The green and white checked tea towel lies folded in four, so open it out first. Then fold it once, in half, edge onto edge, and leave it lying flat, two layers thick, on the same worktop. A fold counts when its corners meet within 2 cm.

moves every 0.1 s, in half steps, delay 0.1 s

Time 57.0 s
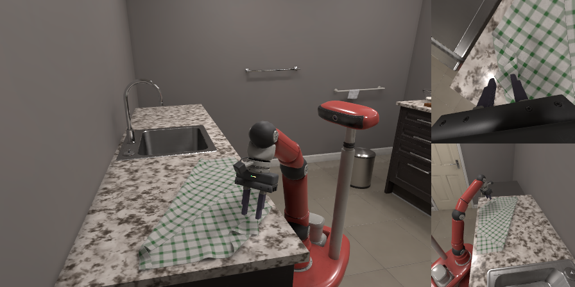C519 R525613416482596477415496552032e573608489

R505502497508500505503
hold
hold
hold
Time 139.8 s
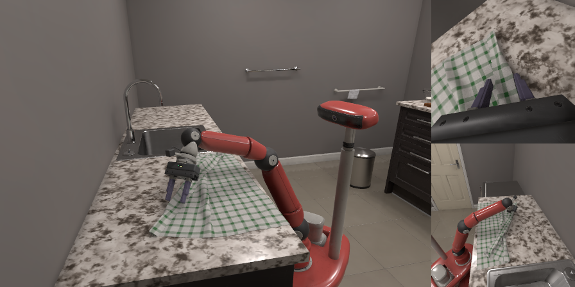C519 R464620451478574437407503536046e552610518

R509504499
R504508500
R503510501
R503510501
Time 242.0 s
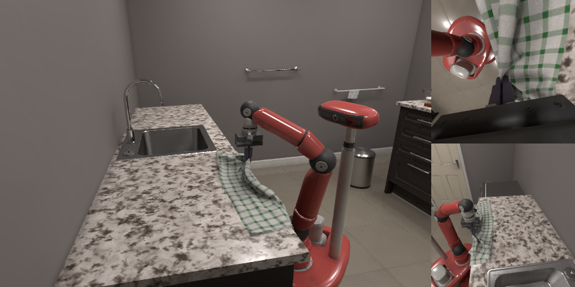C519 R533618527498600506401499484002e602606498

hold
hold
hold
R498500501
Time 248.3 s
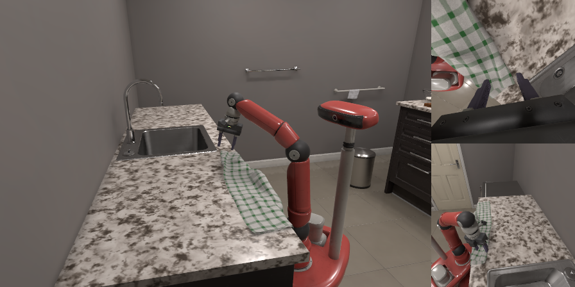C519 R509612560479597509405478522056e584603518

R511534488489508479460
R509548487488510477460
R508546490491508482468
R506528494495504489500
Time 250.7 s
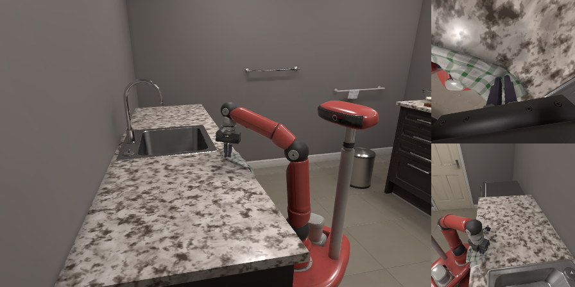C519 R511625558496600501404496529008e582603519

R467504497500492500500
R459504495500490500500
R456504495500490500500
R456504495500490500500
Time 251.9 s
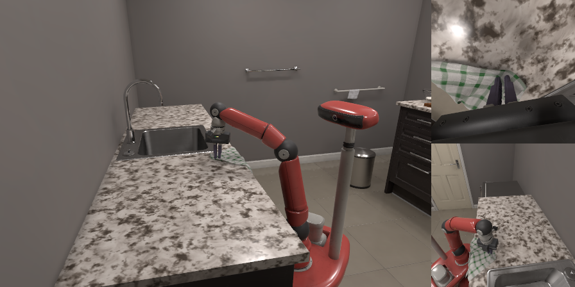C519 R499625557496600501402495519008e573605525

hold
hold
hold
hold
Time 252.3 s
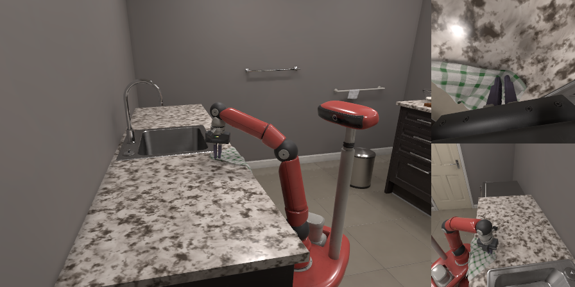C519 R499625557495600501402495519008e573605525

hold
hold
hold
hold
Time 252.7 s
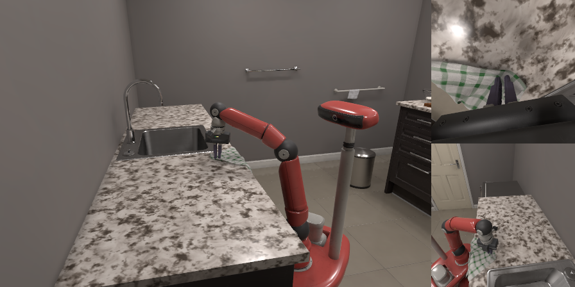C519 R499625557495600501402495519008e573605525

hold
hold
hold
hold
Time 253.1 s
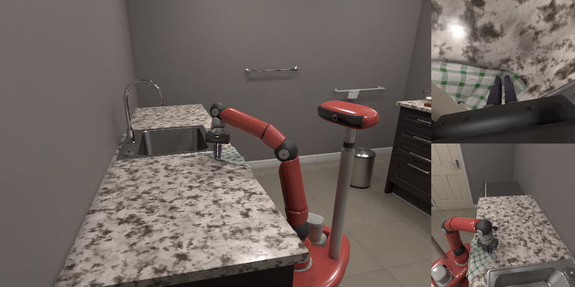C519 R499625557495600501402495519008e573605525

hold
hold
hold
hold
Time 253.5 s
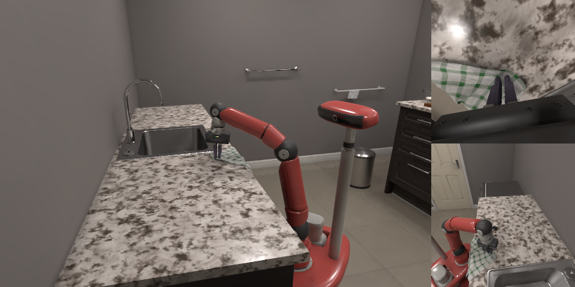C519 R499625557495600501402495519008e573605525

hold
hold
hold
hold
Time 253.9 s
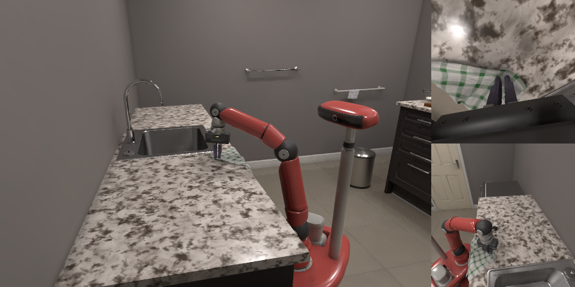C519 R499625557495600501402495519008e573605525

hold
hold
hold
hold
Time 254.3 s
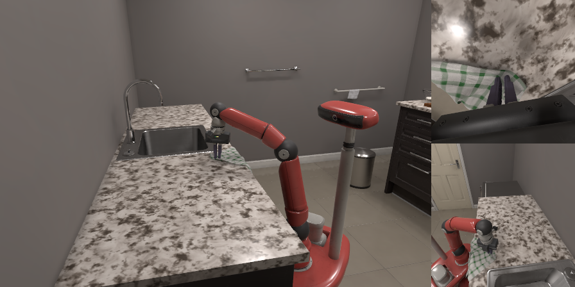C519 R499625557495600501402495519008e573605525

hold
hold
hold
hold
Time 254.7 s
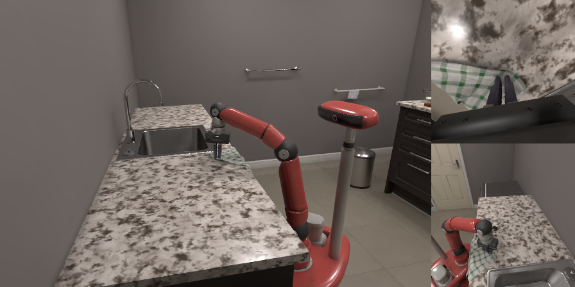C519 R499625557495600501402495519008e573605525

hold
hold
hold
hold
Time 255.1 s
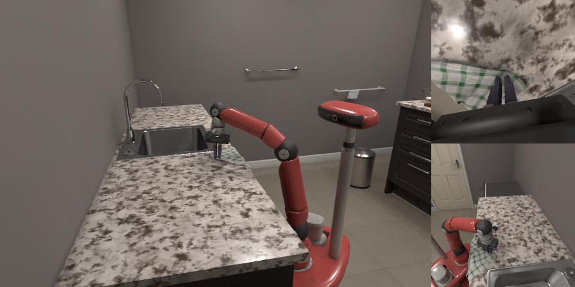C519 R499625557495600501402495519008e573605525

R499508498499500498500
R498510497
R482508488502496503500
R463508479504490509500
R451508472506486513500
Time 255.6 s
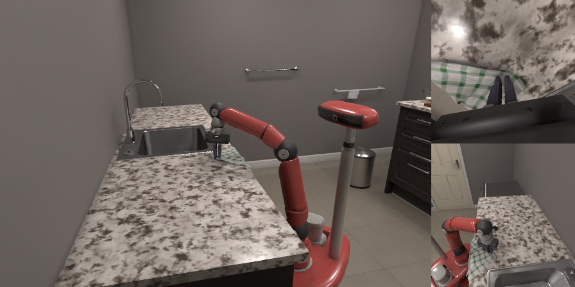C519 R498625556495600501402495518008e573605524

R448508471506484513500
R447508470505484516500
R447506470506486517500
R449506469505486516500
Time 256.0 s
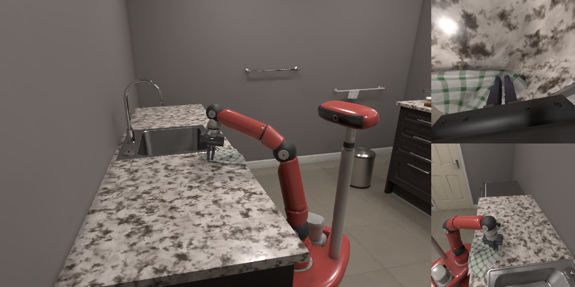C519 R489624550486599504401486507008e571605524

R450508466504484514500
R451508465502484511500
R451508465503486508500
R452508462502486506500
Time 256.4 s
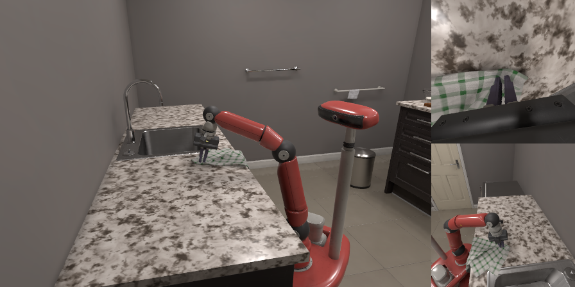C519 R480624544477597506403477496008e570605523

R453508461500486504500
R455508463502486506500
R455508463502486506500
R455508460502486506500
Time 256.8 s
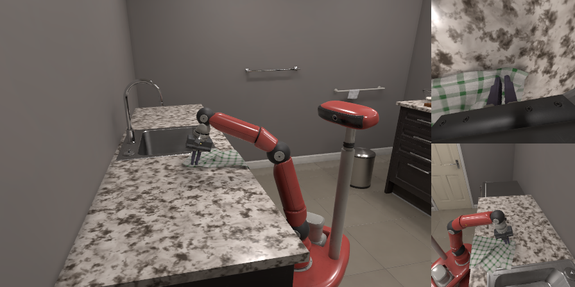C519 R471624537473596504405473486007e564606523

R455508460502486506500
R457508459503486508500
R458508460501486509500
R457508459501486509500
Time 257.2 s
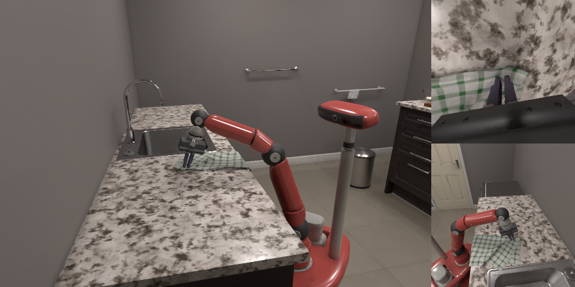C519 R462624528467594503408469475007e558608523

R459508458502486511500
R459508458502486511500
R462508460502488511500
R473508472500492507500
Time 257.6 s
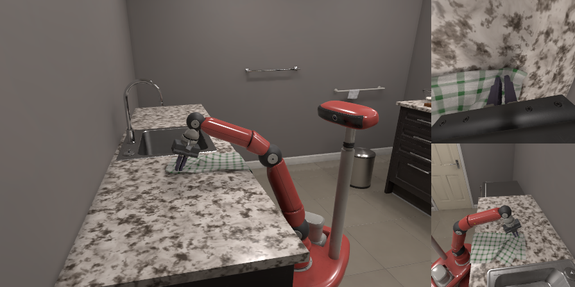C519 R455623521461592501413464467007e555609522

hold
hold
R496510498500500500500
hold
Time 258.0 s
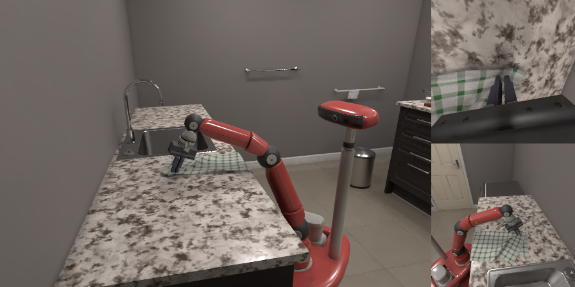C519 R452623518458591500415461464007e554609521

hold
hold
hold
hold
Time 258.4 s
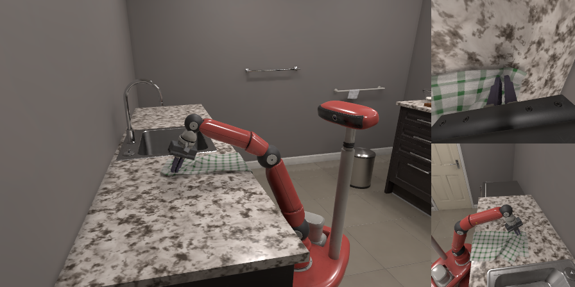C519 R452623518458591500415461464007e554609521

hold
hold
hold
hold
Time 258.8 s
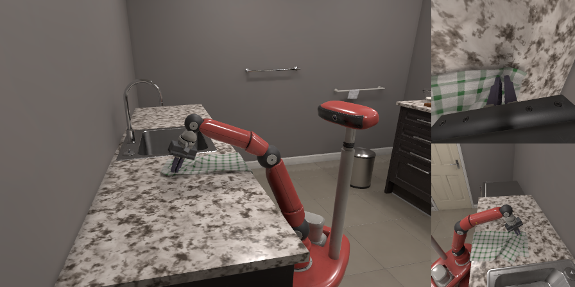C519 R452623518458591500415461464007e554609521

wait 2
R491510479500496496500
R484510460500492496500
R481510448500488500500
R484508446499488506500
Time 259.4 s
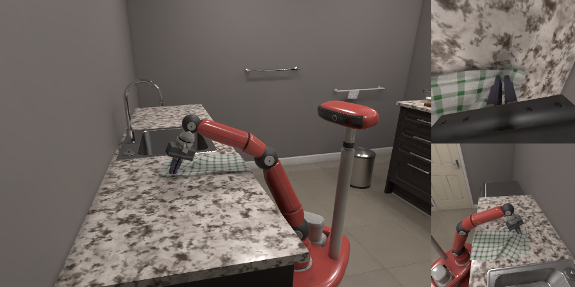C519 R450623512459591498417462460007e551611520

R486508445498488508500
R486508445499488510500e507498496
R487508447499488510500e508496497
R488508448499490510500
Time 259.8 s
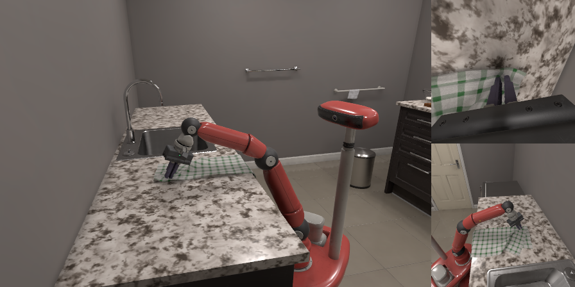C519 R448623501453588495423456454007e552610519

R490508444498490508500
R492508443500488507500
R492508443499488506500
R493508445499490506500
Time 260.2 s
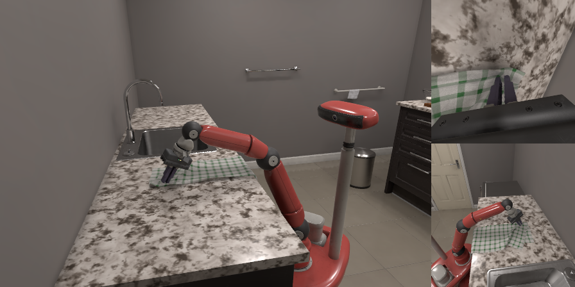C519 R447623492449585491429452449007e553610517

R494508447499490506500
R498508444498488504500
R498510444498488504500
R500508448499490506500
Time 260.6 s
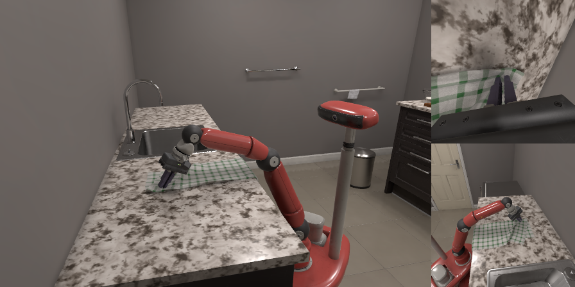C519 R446623480446583486436448443007e552610515

R500508467499494503500
hold
R498510497499498498500
hold
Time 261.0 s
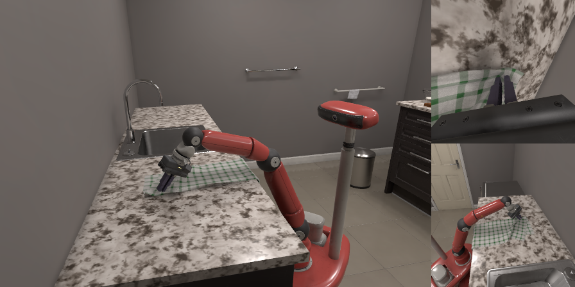C519 R446623476445582484438447442007e553610514

hold
hold
hold
hold
hold
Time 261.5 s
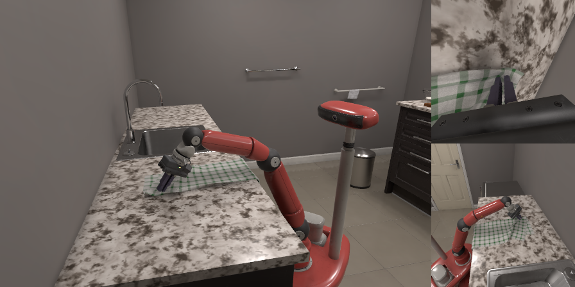C519 R446623476445582484438447442007e553610514

hold
hold
hold
hold
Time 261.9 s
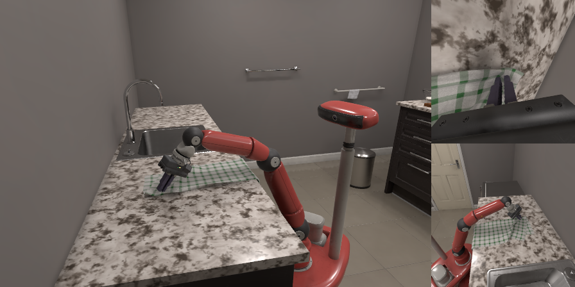C519 R446623476445582484438447442007e553610514

hold
R498504497
R498500497
R499496498
R501494502
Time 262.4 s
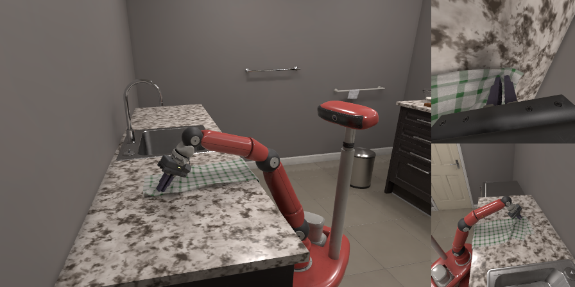C519 R446622475445582484438448442008e552610514

R501494502
hold
hold
hold
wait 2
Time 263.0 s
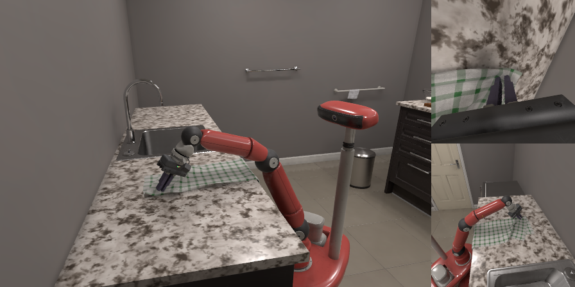C519 R446622476445582484438448442008e551611513

R504496502
hold
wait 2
R505494504498504501504
R519470514487520501500
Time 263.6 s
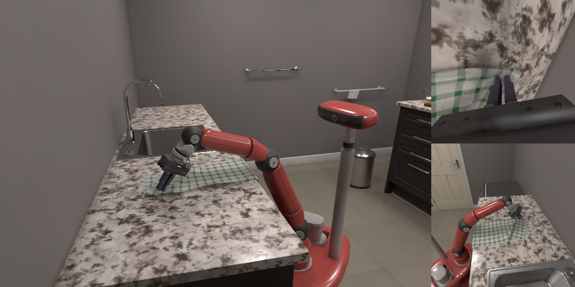C519 R446622476445582484438447442008e552610514

R531446525475538502507
R531444537469548501500
R523458543467550497503
R513474549468552494500
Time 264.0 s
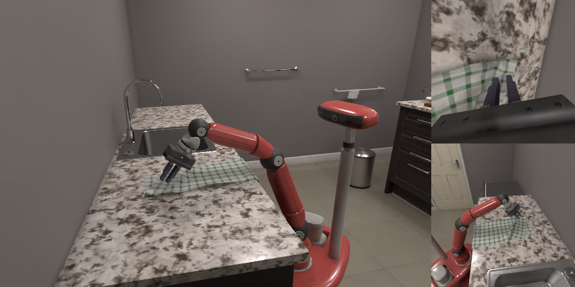C519 R450613480441580485428440466015e557608514

R507484555468552494504
R504490557468552494500
R502492556468552494504
R501492549468552494500
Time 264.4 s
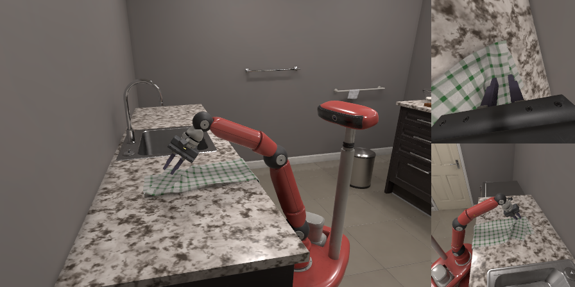C519 R452609491439579489420440509022e561607516

R502492551468552494504
R502494551468552494500
R501496549468552494500
R498500549470554498500
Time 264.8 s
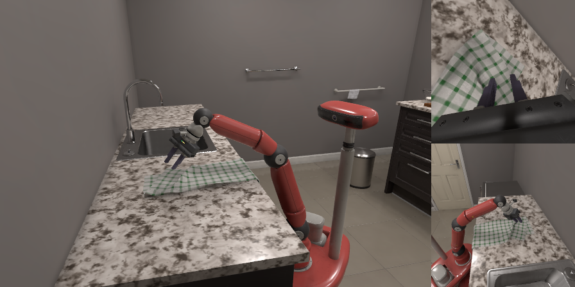C519 R452608503440579494432453556030e561607517

R496504550471554500500
R496506550469552501500
R495508551468552502503
R494508549471554502500
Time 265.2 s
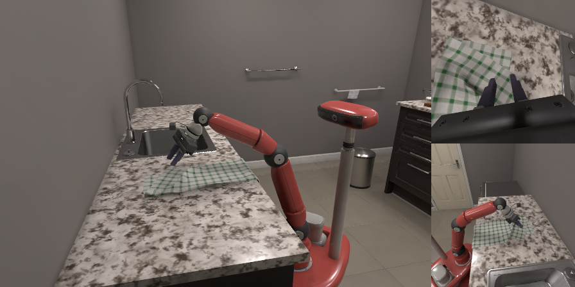C519 R451609512439579499456467583030e561607518

R493508548471554502500
R490512551471554502500
R491514553469552501503
R491518546474548500500
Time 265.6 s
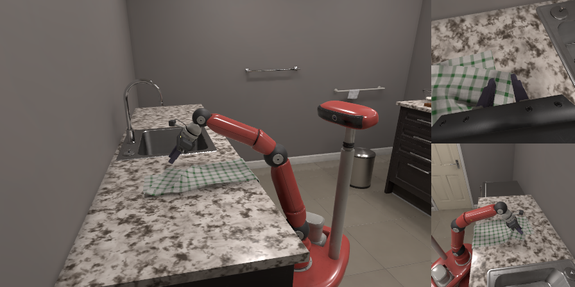C519 R449611523439579505492487599033e561607519

R489524535478542500500
R489536519490526495500
R487542509501512490500
R491528501
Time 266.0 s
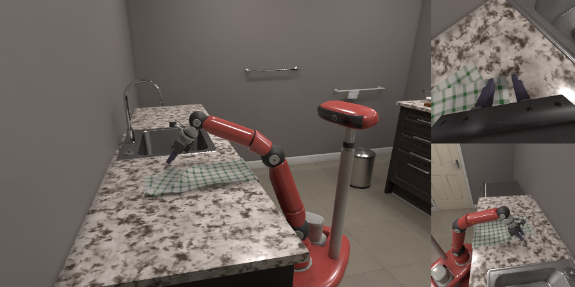C519 R446618530443582511522502598036e557608519

R498510501
hold
hold
R502500499
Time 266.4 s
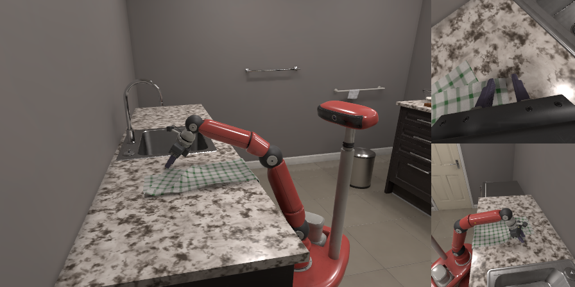C519 R445621531445583513523500597036e556609519

R502504499
R502506499
R503508501
R503510501
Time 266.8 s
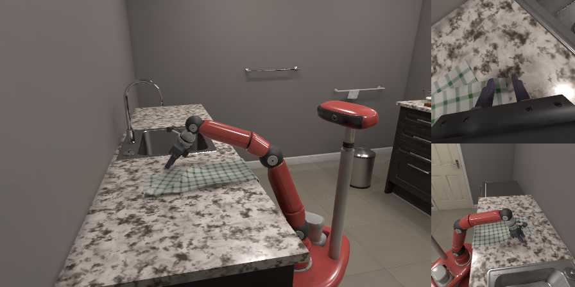C519 R445622530445583513523500597036e557608519

R503510501
R503510501
R503510501
R502498499
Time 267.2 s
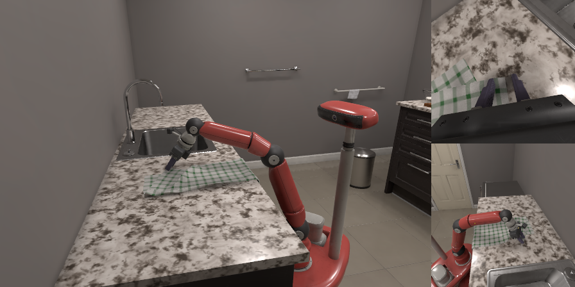C519 R445624530444582513523500597037e559608519

hold
hold
hold
hold
